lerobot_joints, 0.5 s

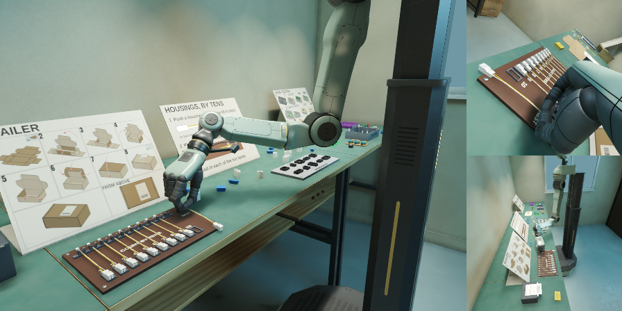R joints -40 3 97 39 -73 -59, 351 417 801, -1 18 -98, -10 98 18, 0, tips 23 49 128, 25 64 130, 8 54 76, -14 51 68. Torso joints 674. Base. Camera -208 944 1157, 57 -78 -26, -81 -59 -2
{"j1.pos": -40.2, "j2.pos": 2.7, "j3.pos": 97.2, "j4.pos": 39.0, "j5.pos": -72.7, "j6.pos": -58.5, "grip.pos": 0, "thumb_x.pos": 22.5, "thumb_y.pos": 49.3, "thumb_z.pos": 128.4, "index_x.pos": 25.1, "index_y.pos": 63.7, "index_z.pos": 130.2, "middle_x.pos": 8.2, "middle_y.pos": 54.2, "middle_z.pos": 75.8, "ring_x.pos": -13.7, "ring_y.pos": 51.4, "ring_z.pos": 67.6, "t1.pos": 674.3, "forward.pos": 0.0, "left.pos": 0.0, "turn_left.pos": 0.0}

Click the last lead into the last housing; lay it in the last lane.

{"j1.pos": -40.0, "j2.pos": 3.1, "j3.pos": 96.8, "j4.pos": 39.1, "j5.pos": -72.8, "j6.pos": -58.8, "grip.pos": 0, "thumb_x.pos": 24.4, "thumb_y.pos": 59.1, "thumb_z.pos": 122.3, "index_x.pos": 27.0, "index_y.pos": 54.9, "index_z.pos": 124.8, "middle_x.pos": 8.2, "middle_y.pos": 53.4, "middle_z.pos": 76.5, "ring_x.pos": -13.7, "ring_y.pos": 50.6, "ring_z.pos": 68.1, "t1.pos": 674.3, "forward.pos": 0.0, "left.pos": 0.0, "turn_left.pos": 0.0}
